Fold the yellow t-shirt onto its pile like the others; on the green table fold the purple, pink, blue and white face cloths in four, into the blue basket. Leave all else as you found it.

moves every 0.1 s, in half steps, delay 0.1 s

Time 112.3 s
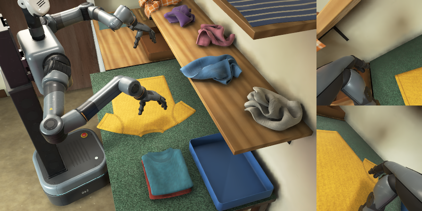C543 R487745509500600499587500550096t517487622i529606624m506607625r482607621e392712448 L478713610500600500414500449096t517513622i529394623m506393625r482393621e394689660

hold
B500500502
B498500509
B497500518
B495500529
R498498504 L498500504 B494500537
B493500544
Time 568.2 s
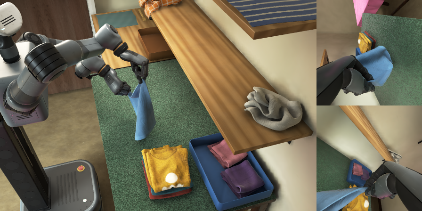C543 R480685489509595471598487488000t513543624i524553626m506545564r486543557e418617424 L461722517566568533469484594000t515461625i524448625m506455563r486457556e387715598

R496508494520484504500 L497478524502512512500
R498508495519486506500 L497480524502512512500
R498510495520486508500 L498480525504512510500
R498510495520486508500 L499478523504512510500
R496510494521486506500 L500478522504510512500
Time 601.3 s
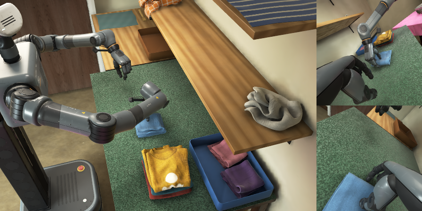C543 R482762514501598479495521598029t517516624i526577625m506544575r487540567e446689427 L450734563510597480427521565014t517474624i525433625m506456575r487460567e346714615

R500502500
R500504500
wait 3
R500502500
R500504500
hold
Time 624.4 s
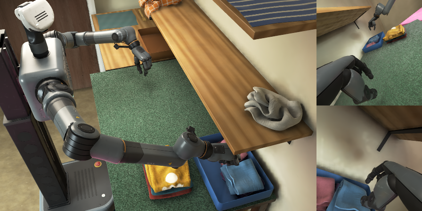C543 R561726416540591511592461494019t517521623i526571625m506544575r487540566e438664391 L476734571510597480427521565014t517474624i525433625m506456575r487460567e373714623

R428474490496492498500
R424468491496490498500
R423462492496490498500
R426458496494492498500
R428454497494492498500
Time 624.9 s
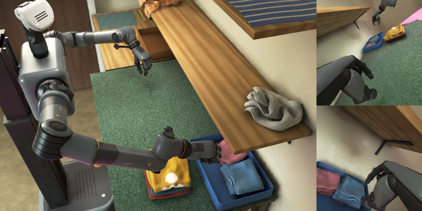C543 R542718414541591510591459503019t517521623i526571625m506544575r487540566e420655386 L476734571510597480427521565014t517474624i525433625m506456575r487460567e373714623

R433448501494492498500
R438440503495494496500
R450432506494494498500
R467424512496494498500
R481420516497492501500
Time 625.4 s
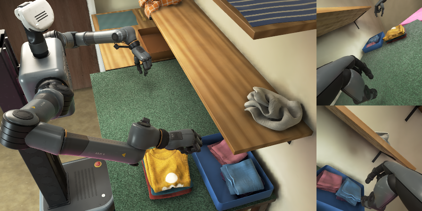C543 R525703414544590507589456511019t517521623i526571625m506544575r487540566e400644388 L476734571510597480427521565014t517474624i525433625m506456575r487460567e373714623

R488418514499492502500
R492416514
R492414514500496500500
R494416515500494500500e486474524
R496416516502492501500e492490510
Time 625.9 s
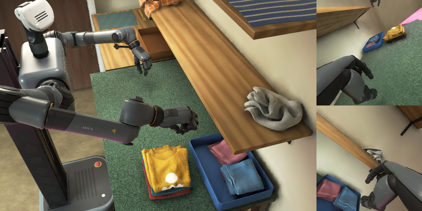C543 R521680419542590508589457517019t517521623i526571625m506544575r487540566e393631398 L476734571510597480427521565014t517474624i525433625m506456575r487460567e373713623

R504416517501492503500e501492507
R512418518499494502500e514486512
R525424523499494502500e529488508
R535428530499492502500e545494501
R550444531
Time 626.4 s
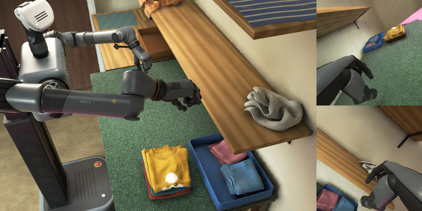C543 R523657424540591510588458522019t517521623i526571625m506544575r487540566e396627402 L476734571510597480427521565014t517474624i525433625m506456575r487460567e373713623

R564466533500496500500
R572482536
R574488535
R571492531
R566494525
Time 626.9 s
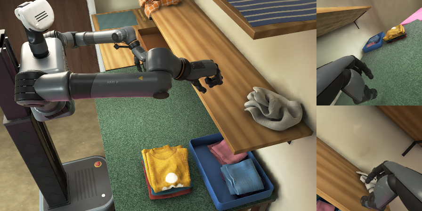C543 R540648434538592511588460526019t517521623i526571625m506544575r487540566e415625406 L476734571510597480427521565014t517474624i525433625m506456575r487460567e373713623

R557496519
R547498517
R538498513
R529498509
R517500507
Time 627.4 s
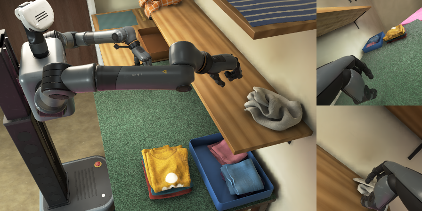C543 R555647440539592512588460526019t517521623i526571625m506544575r487540566e429625414 L476734571510597480427521565014t517474624i525433625m506456575r487460567e373713623

hold
hold
hold
hold
hold
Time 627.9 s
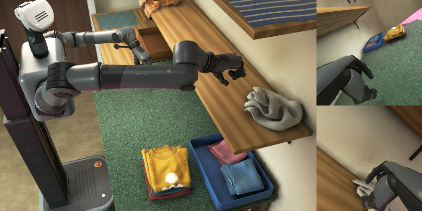C543 R557647441539591512588459526019t517521623i526571625m506544575r487540566e431626415 L476734571510597480427521565014t517474624i525433625m506456575r487460567e373714623

R502498501502500496500
R502496501504498491500
R504494502506496481500e489512474
R505492504507496473500
R502490505509498467500e483528452
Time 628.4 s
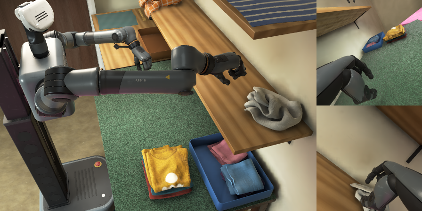C543 R558646441548586515582449526019t517521623i526571625m506544575r487540566e430627412 L476734571510597480427521565014t517474624i525433625m506456575r487460567e373714623

R497488507511500463500e481536447
R492490510510506465500
R486492514508512469500
R479496515506514474500e492554451
R474502517506514481500e497558455
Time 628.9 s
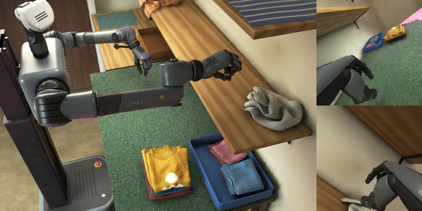C543 R557642444574565518563424517019t517521623i526571625m506544575r487540566e425637398 L476734571510597480427521565014t517474624i525433625m506456575r487460567e373714623

R472506517503514488500e500552468
R475506514500512494500e501542477
R482508512499508497500
R491504507
hold
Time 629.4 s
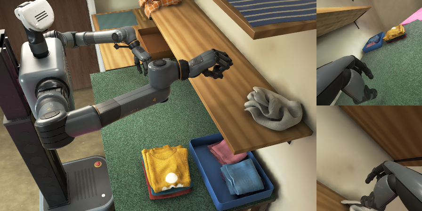C543 R551643447580558511558419510019t517521623i526571625m506544575r487540566e425650390 L476734571510597480427521565014t517474624i525433625m506456575r487460567e373713623

R498500499
hold
hold
hold
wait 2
Re503506499
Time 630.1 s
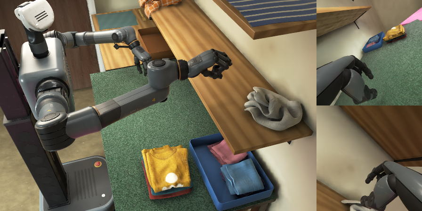C543 R551644447580558511558419510019t517521623i526571625m506544575r487540566e425651389 L476734571510597480427521565014t517474624i525433625m506456575r487460567e373713623

hold
hold
hold
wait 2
R502498496500502500500
R503494486500504500500
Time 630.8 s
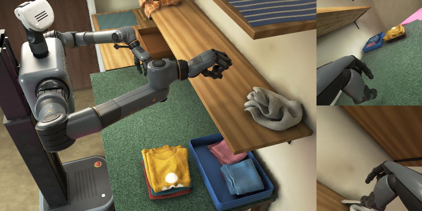C543 R551644447580558511558419510019t517521623i526571625m506544575r487540566e425652389 L476734571510597480427521565014t517474624i525433625m506456575r487460567e373713623

R505488472503506499500
R508484458504508500500
R512484444504512500500
R512484438504514500500
R516488435506512502500e508532490
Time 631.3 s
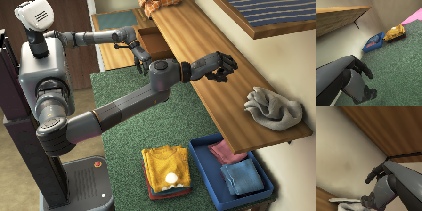C543 R553640436581558506558418503019t517521623i526571625m506544575r487540566e425655388 L476734571510597480427521565014t517474624i525433625m506456575r487460567e373713623

R518494434507512505500e514536493
R521502444506510507500e519534497
R524510451505508509500e524538499
R526514467506504511500e533536505
R528522485505500513500e537530511
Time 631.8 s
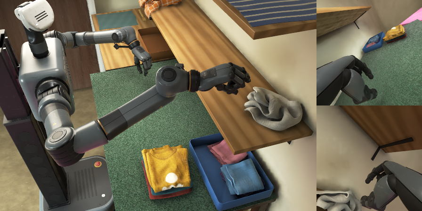C543 R559640420578562503562422492019t517521623i526571625m506544575r487540566e429664387 L476734571510597480427521565014t517474624i525433625m506456575r487460567e373713623

R530524506503496514500e542530515
R531522525500490515500e549522522
R529518544498486514500
R526514558495484513500
R521508569493480512500e544500529
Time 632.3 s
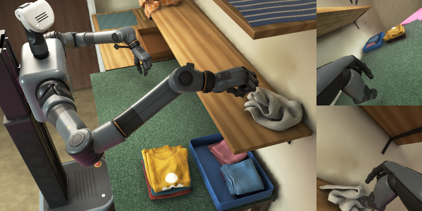C543 R567647426568573509573432497019t517521623i526571625m506544575r487540566e441671391 L476734571510597480427521565014t517474624i525433625m506456575r487460567e373714623

R516504573493480512500e543494533
R510498571493480508500e537492530
R507496568491480505500e532492528
R504492560491484505500e526488526
R501496546494488504500e521494522
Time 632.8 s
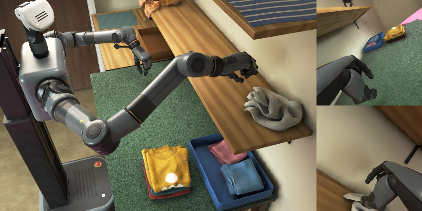C543 R571648446559580515578440516019t517521623i526571625m506544575r487540566e452670400 L476734571510597480427521565014t517474624i525433625m506456575r487460567e373713623

R500494532496490500500e511492511
R499498519497494501500
hold
R500500500
hold
hold
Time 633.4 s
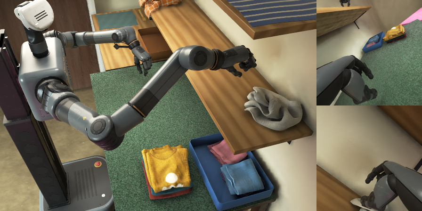C543 R571647452556581516578441522019t517521623i526571625m506544575r487540566e456668403 L476734571510597480427521565014t517474624i525433625m506456575r487460567e373713623

R500502500500502500500t500502500i500497500
R500504500499504502500
R502508501499508502500t500507499i499492498m500500498r500500499
R504512502501510503500t500499500i500499500m500499500r500500501
R505516504500512504500t500505499i499495499m500500499r500500499
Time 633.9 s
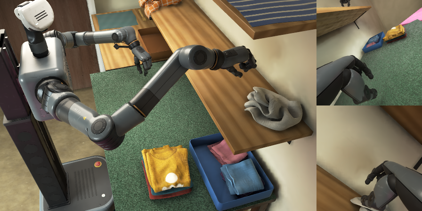C543 R571648452556582514579442520015t517524623i525567625m506544575r487541566e456669404 L476734571510597480427521565014t517474624i525433625m506456575r487460567e373713623

R507518503498514506500t500499501i500503501m500500501r500500501
R509518504498514506500
R509518504500514506500
R510520502500514504500
R512520503498512504500
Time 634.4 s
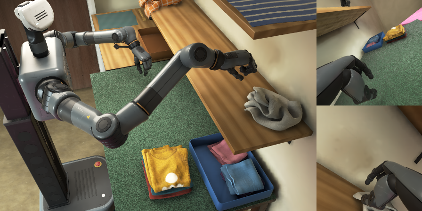C543 R573653452553585507584447510014t517525624i525567625m506544575r487540567e459670407 L476734571510597480427521565014t517474624i525433625m506456575r487460567e373713623

R514522503498512506500
R514522503498514506500
R514522502500514504500
R518522499500514504500
R520524498500512506500
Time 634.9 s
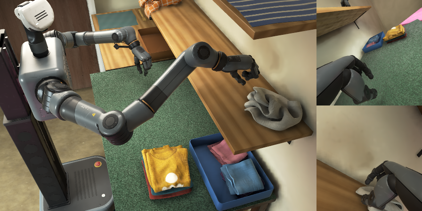C543 R577659453549587500587451499015t517525624i525567625m506544575r487540567e463671411 L476734571510597480427521565014t517474624i525433625m506456575r487460567e373713623

R519524497500510506500
R516518498498508504500
R512510498499506502500
R505504498
hold
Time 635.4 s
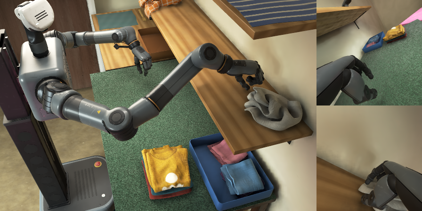C543 R581665452545589495589455492015t517525624i525567625m506544575r487540567e466672416 L476734571510597480427521565014t517474624i525433625m506456575r487460567e373713623

hold
R504502500
R509502499
R513502499
R518502499
R518502499
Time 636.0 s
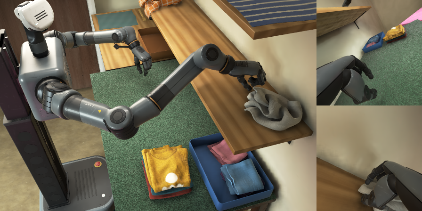C543 R583665451545589495589455491015t517525624i525567625m506544575r487540567e467672418 L476734571510597480427521565014t517474624i525433625m506456575r487460567e373713623

R518502499t500500499
R516502498
R514500497
R507500499
hold
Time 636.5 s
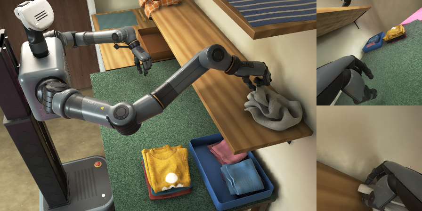C543 R588665451545589495589455491014t517525623i525567625m506544575r487540567e469672422 L476734571510597480427521565014t517474624i525433625m506456575r487460567e373713623

Rt500500501
hold
hold
R503500499501500507500
R504502500502500516500t500499500
